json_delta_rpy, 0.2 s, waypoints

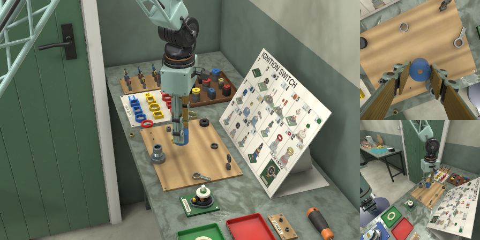R 681 502 89, 1 1 -100, -52 -85 -1, 46. Base. Camera 347 -676 938, 23 80 -55, 96 -28 -2

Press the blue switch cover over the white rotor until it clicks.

{"arm": {"position": {"x": -0.8, "y": -55.7, "z": 22.0}, "rotation": {"roll": -0.3, "pitch": 0.6, "yaw": 1.0}, "grip": 0.21}, "base": {"forward": -0.1, "left": 0.1, "turn_left": 0.0}}
